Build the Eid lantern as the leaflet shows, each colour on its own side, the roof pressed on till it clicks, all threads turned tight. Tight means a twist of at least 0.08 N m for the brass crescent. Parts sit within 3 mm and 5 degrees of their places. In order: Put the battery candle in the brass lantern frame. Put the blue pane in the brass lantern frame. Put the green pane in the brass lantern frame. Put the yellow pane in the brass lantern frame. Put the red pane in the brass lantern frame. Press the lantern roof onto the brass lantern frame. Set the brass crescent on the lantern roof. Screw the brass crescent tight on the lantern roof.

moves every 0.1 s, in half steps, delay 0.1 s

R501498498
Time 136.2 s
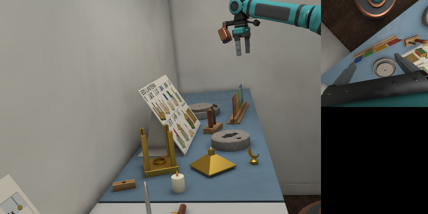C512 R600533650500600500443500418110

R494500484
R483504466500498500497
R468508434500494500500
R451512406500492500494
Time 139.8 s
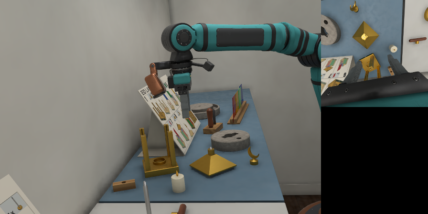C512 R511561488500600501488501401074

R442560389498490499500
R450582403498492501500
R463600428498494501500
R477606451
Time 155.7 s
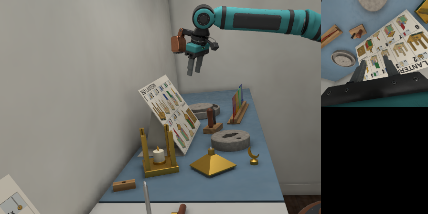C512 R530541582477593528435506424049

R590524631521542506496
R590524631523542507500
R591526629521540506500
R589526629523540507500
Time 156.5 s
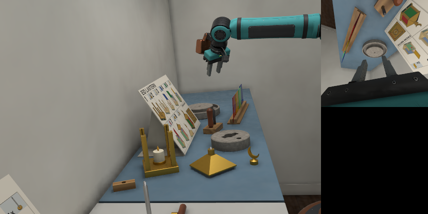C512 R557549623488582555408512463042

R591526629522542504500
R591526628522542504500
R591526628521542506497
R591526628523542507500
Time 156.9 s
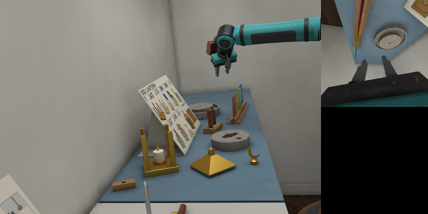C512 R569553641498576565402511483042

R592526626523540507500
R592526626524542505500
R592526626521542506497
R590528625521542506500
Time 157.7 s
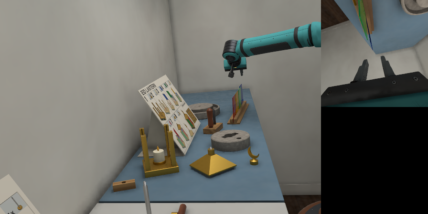C512 R599563683525561575405502530036

R526548545504508499500
R513530525
hold
hold
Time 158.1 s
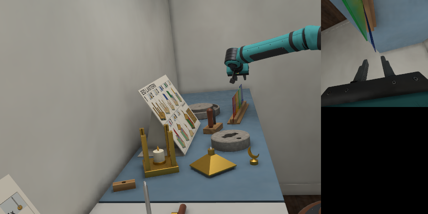C512 R604571692530559575407500537036

hold
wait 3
R499498496
hold
hold
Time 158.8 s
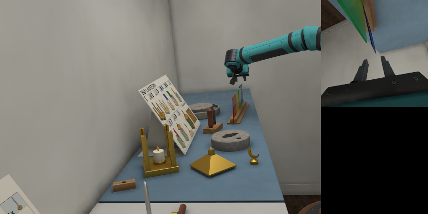C512 R604572693530558575407501537036

hold
hold
R506514508502500501494
R509528519502500501488
R512548529
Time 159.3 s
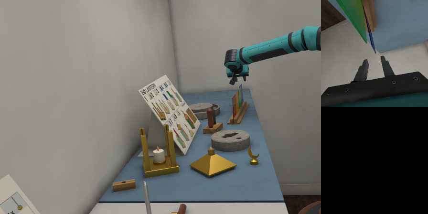C512 R604572693530558575407500537030

R513554533
R511552524
R508544515
R505528506
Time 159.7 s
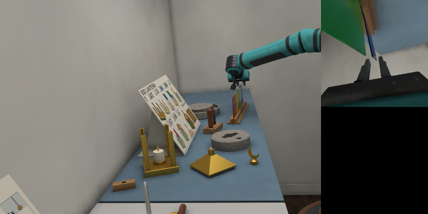C512 R606580698530558576407500537024

hold
hold
R501498498500500500476
hold
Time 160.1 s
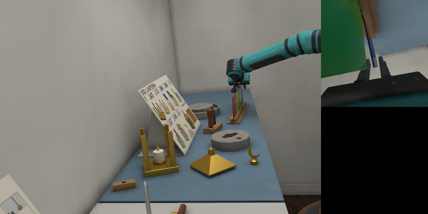C512 R606584699530558576407500537024

hold
hold
hold
hold
R501478498
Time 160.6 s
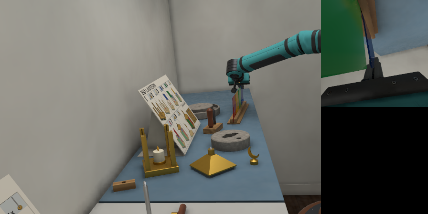C512 R606584699530558576407500537002

R501454498
R501418498
R501388498
R501364496
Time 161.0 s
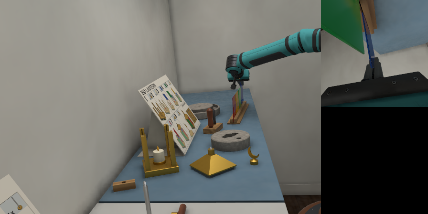C512 R606577699530558576407500537002

R498352493
R492350479
R481358459500498500500
R466382427500496500500
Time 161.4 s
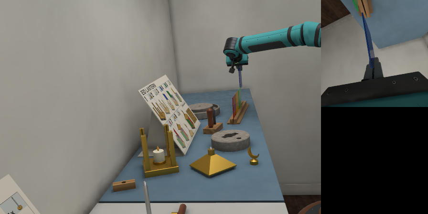C512 R605555697530558576407500537002

R451408400
R440438380500494500500
R433460369500494500500
R432474365500494500500
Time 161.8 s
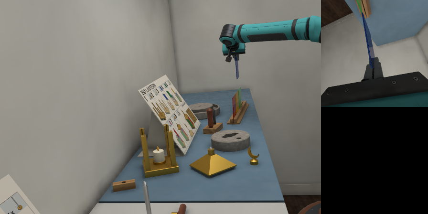C512 R598541682528558576406500534002

R431480362499494502500
R431484362499494502500
R429484362500494500500
R431484362498494499500
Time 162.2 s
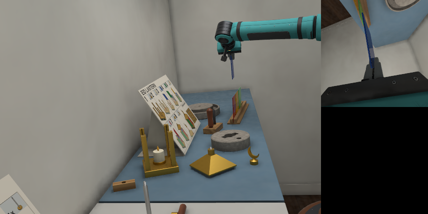C512 R587537661525558578405500531002

R429484362498494499500
R431484362498494499500
R429484362499494502500
R431484362500494500500
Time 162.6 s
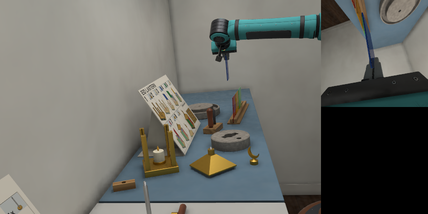C512 R577535642523558578404500528002

R431484362499494502500
R431484362498494499500
R429484362498494499500
R429484362498494499500
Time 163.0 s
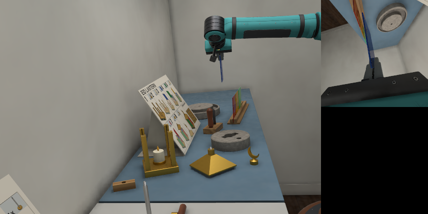C512 R565532618520558579403500525002

R429484362500494500500
R431484362500494500500
R431484362500494500500
R428486364500494500500
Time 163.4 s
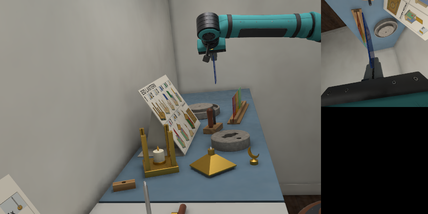C512 R553529596517558580402500521002

R426488365500492500500
R421492368500492500500
R416496370498492499500
R410500375498490499500
